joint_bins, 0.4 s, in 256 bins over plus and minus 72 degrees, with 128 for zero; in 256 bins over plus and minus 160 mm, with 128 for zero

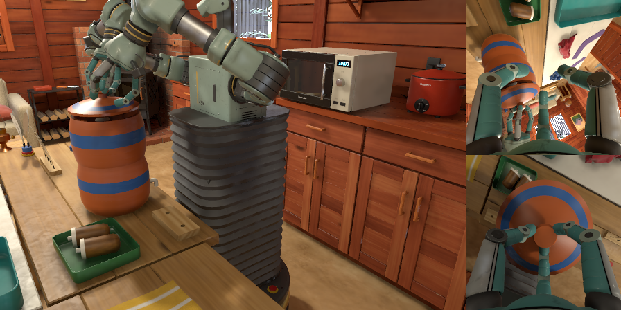R joints 108 18 -69 105 -131 123 -41, 477 3 386, 37 19 -91, -1 -98 -20, 28, tips 0 -21 145, 21 13 146, -17 11 145. L joints 110 54 -74 94 -106 104 43, 543 249 421, 39 -41 -82, 84 52 14, 51, tips 0 33 147, 29 -17 147, -29 -17 146. Torso joints 314. Base. Camera 794 1104 579, -55 -76 -35, -81 59 0

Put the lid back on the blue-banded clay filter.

126 128 127 130 127 127 130 23 128 128 128 128 128 128 128 128 128 128 128 128 128 128 128 128 91 128 128 128 128 128 128 128 128 128 128 128 128 128
